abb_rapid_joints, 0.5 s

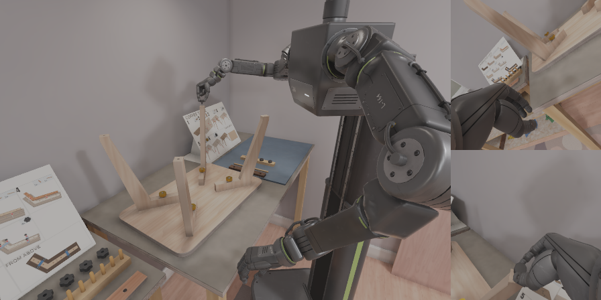R joints -39 70 43 109 79 -53 34, 435 -473 371, 16 41 -90, 93 -36 0, 9, tips 14 21 105, 14 49 107, 5 38 53, -9 36 47, -18 35 43. L joints 27 69 -101 105 -56 -38 125, 301 281 61, 19 -5 -98, -93 29 -20, 13, tips 13 -27 104, 17 -52 106, 3 -52 105, -11 -52 102, -23 -54 92. Torso joints 897. Base. Camera 394 726 605, -6 -92 -39, -100 7 -1
T_ROB_R: MoveAbsJ [-39.3,70.2,42.6,108.9,79.2,-53.0,33.7], vmax, fine, tool0;
T_ROB_R: g_MoveTo 9.3;
T_ROB_R: Set_thumb [14.0,21.5,104.7];
T_ROB_R: Set_index [14.4,49.1,106.8];
T_ROB_R: Set_middle [5.3,37.7,52.7];
T_ROB_R: Set_ring [-8.7,35.8,47.0];
T_ROB_R: Set_little [-18.4,35.4,42.5];
T_ROB_L: MoveAbsJ [26.6,68.9,-100.9,105.2,-56.1,-37.8,124.8], vmax, fine, tool0;
T_ROB_L: g_MoveTo 12.7;
T_ROB_L: Set_thumb [12.8,-26.7,104.4];
T_ROB_L: Set_index [17.4,-52.3,105.5];
T_ROB_L: Set_middle [3.0,-51.7,105.1];
T_ROB_L: Set_ring [-10.8,-52.4,102.5];
T_ROB_L: Set_little [-22.8,-54.0,92.0];
Set_torso [897.3];
Set_base [0.0,0.0,0.0];

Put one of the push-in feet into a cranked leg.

T_ROB_R: MoveAbsJ [-39.2,69.9,41.0,108.6,78.6,-51.5,33.5], vmax, fine, tool0;
T_ROB_R: g_MoveTo 0.0;
T_ROB_R: Set_thumb [15.0,36.0,101.0];
T_ROB_R: Set_index [15.7,33.2,100.9];
T_ROB_R: Set_middle [5.3,37.7,52.6];
T_ROB_R: Set_ring [-8.8,36.0,47.0];
T_ROB_R: Set_little [-18.1,35.4,42.4];
T_ROB_L: g_MoveTo 12.8;
T_ROB_L: Set_index [17.4,-51.9,105.8];
T_ROB_L: Set_middle [3.1,-51.9,105.9];
T_ROB_L: Set_little [-22.8,-53.9,92.0];
Set_base [-0.2,-0.1,0.0];
